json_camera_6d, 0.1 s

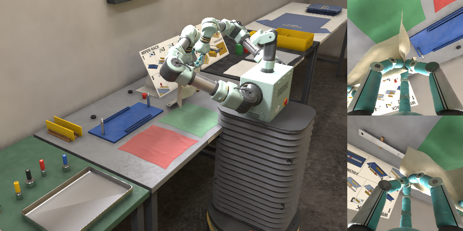R 128 -292 2151, -26 76 60, -56 38 -73, 6, tips 0 1 144, 12 10 144, -11 11 144. L 24 -218 2015, -26 76 60, -56 39 -73, 3, tips 0 8 144, 9 -6 143, -8 -6 142. Base. Camera 1822, 0 -88 -48
{"right": {"position": [0.128, -0.292, 2.151], "rotation": [0.787, 0.524, -0.326, -0.560, 0.384, -0.734], "gripper": 0.006, "thumb": [0.000, 0.001, 0.144], "index": [0.012, 0.010, 0.144], "middle": [-0.011, 0.011, 0.144]}, "left": {"position": [0.024, -0.218, 2.015], "rotation": [0.788, 0.525, -0.323, -0.559, 0.386, -0.734], "gripper": 0.003, "thumb": [0.000, 0.008, 0.144], "index": [0.009, -0.006, 0.143], "middle": [-0.008, -0.006, 0.142]}, "base": [0.000, 0.000, 0.000]}

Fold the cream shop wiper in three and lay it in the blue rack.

{"right": {"position": [0.127, -0.291, 2.152], "rotation": [0.788, 0.522, -0.327, -0.561, 0.388, -0.731], "gripper": 0.012, "thumb": [0.000, 0.019, 0.132], "index": [-0.009, -0.005, 0.129], "middle": [0.011, -0.006, 0.127]}, "left": {"position": [0.023, -0.217, 2.014], "rotation": [0.789, 0.523, -0.322, -0.557, 0.388, -0.734], "gripper": 0.007, "thumb": [0.000, -0.009, 0.133], "index": [-0.012, 0.007, 0.128], "middle": [0.010, 0.006, 0.128]}, "base": [0.000, 0.024, 0.000]}
